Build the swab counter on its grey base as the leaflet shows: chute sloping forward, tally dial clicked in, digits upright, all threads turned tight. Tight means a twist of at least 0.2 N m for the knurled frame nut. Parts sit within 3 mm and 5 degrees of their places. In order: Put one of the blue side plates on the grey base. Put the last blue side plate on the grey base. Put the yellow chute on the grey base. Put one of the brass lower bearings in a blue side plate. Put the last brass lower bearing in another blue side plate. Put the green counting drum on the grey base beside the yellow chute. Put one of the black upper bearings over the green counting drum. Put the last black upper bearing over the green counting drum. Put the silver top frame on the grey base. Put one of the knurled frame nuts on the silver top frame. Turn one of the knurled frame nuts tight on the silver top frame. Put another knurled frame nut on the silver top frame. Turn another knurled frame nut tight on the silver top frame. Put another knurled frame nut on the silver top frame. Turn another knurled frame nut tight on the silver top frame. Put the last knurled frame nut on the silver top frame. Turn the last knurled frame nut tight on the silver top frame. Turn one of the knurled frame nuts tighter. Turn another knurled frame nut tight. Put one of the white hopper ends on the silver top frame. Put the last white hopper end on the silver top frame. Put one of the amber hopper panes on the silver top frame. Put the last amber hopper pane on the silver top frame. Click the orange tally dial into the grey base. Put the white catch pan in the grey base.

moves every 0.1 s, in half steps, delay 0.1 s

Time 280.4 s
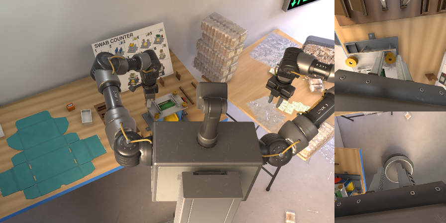C550 R635812529500600500573500432028e680732490 L495859564500600500482500598029e451766529

L500500500498510499471
L500500500498518499500
L500498500500516500500
L500498500500510500500
hold
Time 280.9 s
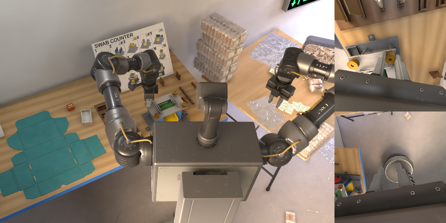C550 R635812529500600500573500432028e680732490 L495859564500600500492500600022e452765529

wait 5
L500496500
hold
hold
L500496500500546500504
L500496500500592500500e507478499
L500496500500620500500
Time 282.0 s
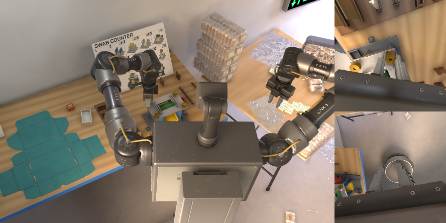C550 R635812530500600500573500432028e680732490 L495859564500600499521501598023e452764529

L500496500500620500500e514466499
L500496500500620500500
L500496500500614500500
L500496500500576500500
L500496500500534500500
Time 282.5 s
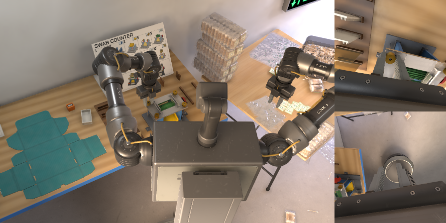C550 R635812530500600500573500432028e680731490 L495859564500600500591501542023e455758529

hold
hold
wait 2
L500496500501534498500
L500496500501570498500e498498499
L500496500500590500500
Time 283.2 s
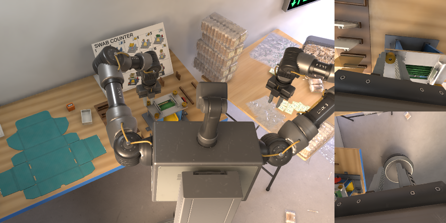C550 R635812530500600500573500432028e680732490 L495859564500600500597500525023e455757529

L500496500500590500500e498498499
L500496500500592500500
L500496500500586500500
L500496500500558500500
L500496500500526500500
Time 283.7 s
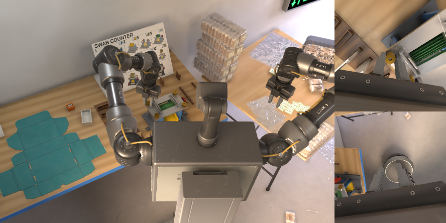C550 R635812529500600500573500432028e680732490 L495859564500600500588500453023e456756529

hold
hold
L500496500500546500500e493510501
L500496500500590500500
L500496500500616500500e496504500
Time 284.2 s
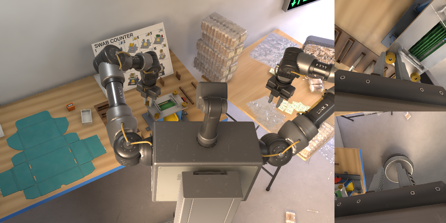C550 R635812530500600500573500432028e680731490 L495859564500600500575500434023e456757529

L500496500500612500500
L500496500500574500504
L498498499500532500500
hold
hold
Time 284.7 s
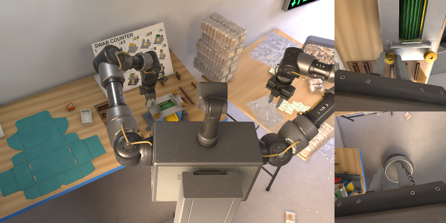C550 R635812529500600500573500432028e681732490 L495859564500600500523500403024e456756529

hold
hold
L500498500500544500500e497506501
L500498500500590500500e497506501
L500498500500614500500e497506501
L498500499500610500504
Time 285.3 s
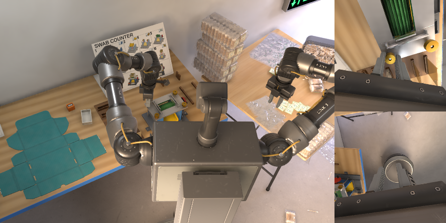C550 R635812529500600500573500432028e680731490 L495858564500600500476500403025e455757529

L500500500500574500504
L500500500500534500500
hold
hold
hold
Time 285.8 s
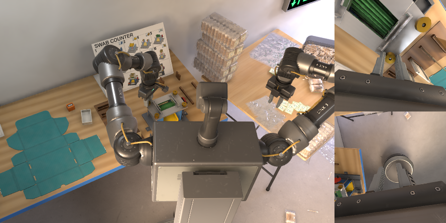C550 R635812529500600500573500432028e680731490 L495858564500600500445500416024e456756529

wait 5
L500502500
hold
hold
L500502500500500500510
L500502500500500500505
hold
L500500500
hold
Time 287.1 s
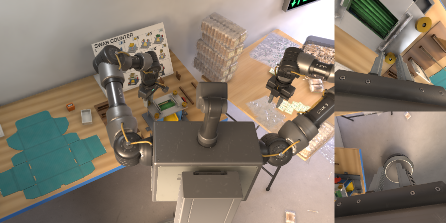C550 R635812529500600500573500432028e681731490 L495859564500600500445500416029e456756529

hold
L502488501500498500500
L503468502500494500500
L512458507500480500500
L523462513500462500500
L536476518500438500500
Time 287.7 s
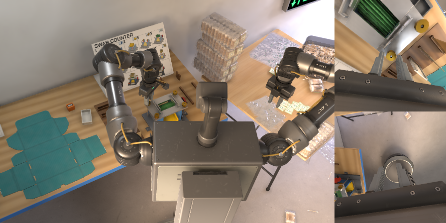C550 R635812529500600500573500432028e680731490 L497853565500600500453500412029e457753528

L545488526500418500500
L552498530500404500500
L554500531500396500500
L554500531500394500500
L554500531500394500500
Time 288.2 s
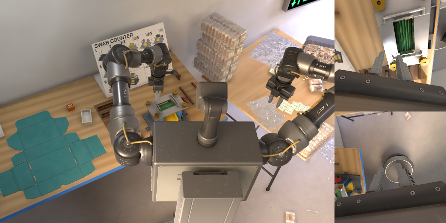C550 R635812530500600500573500432028e680731490 L508851572500600500527500404029e469759532

L554502531500396500500e564526509
L554504531502394501500e575518506
L554504531502398501500e575510501
L553504528502408501500e579516499
L547508527500428500500e573526498
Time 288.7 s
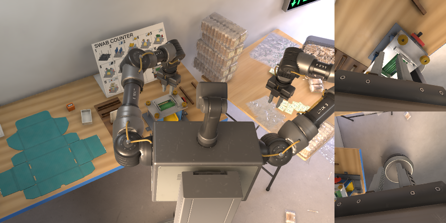C550 R635812530501600500573500432028e680731490 L522851579500600500592500460029e487764533

L540514523500448500500e569530496
L528514516502470501500
L514508508
hold
L497498501501500498500
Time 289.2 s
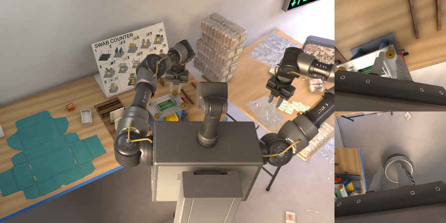C550 R635812530500600500573500432028e680731490 L529854583500600500600500492029e498769532

hold
L500500500500500500500
hold
hold
L500506500
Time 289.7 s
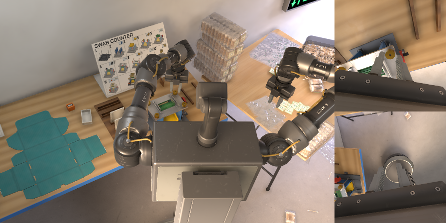C550 R635812529500600500573500432028e680731490 L529854583500600500600500492029e498769532

L498514499
L498520499
L500520500
L502518501
L501512498
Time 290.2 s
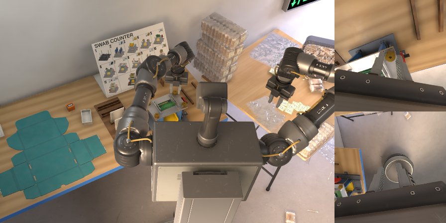C550 R635812529500600500573500432028e680731490 L529858583500600500600500492029e498772533

L500506500
hold
L500500500
hold
hold
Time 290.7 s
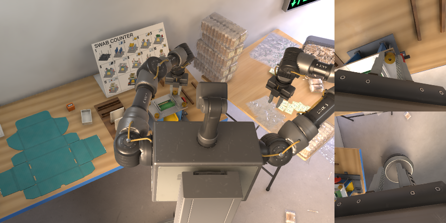C550 R635812529500600500573500432028e680731490 L529859583500600500600500492029e498772533

L500500500500508500471
L498500499500516500500
L500500500500516500500
L500500500500512500500
hold
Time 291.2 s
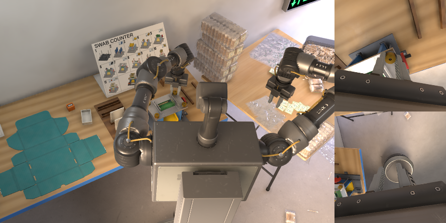C550 R635812529500600500573500432028e680731490 L529859583500600500599500484024e498772533

hold
L500500500500546500504
L501500498500592500500
L501500498500616500500
L501500498500610500500e501484498
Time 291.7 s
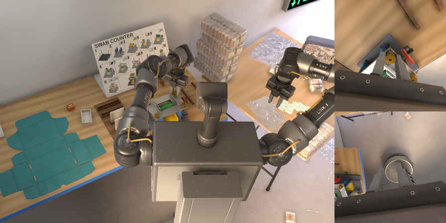C550 R635812529500600500573500432028e680731490 L529859583500600500579500438024e498769532

L502498501500572500500
hold
hold
L501498498500502500500
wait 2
L501498498500500500510
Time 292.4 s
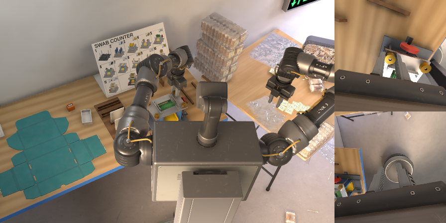C550 R635812530500600500573500432028e681731490 L529859583500600500556500417024e498768532

L501498498500500500505
hold
hold
L498488499
L500468496500498500500
L510458483500490500500
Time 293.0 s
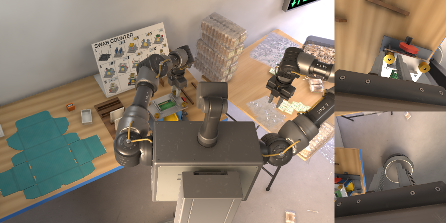C550 R635812529500600500573500432028e681731490 L529857583500600500556500417029e498766532

L523462460500476500500
L534474436500464500500
L543490421500454500500
L544506424498458499500
L533518443498470499500
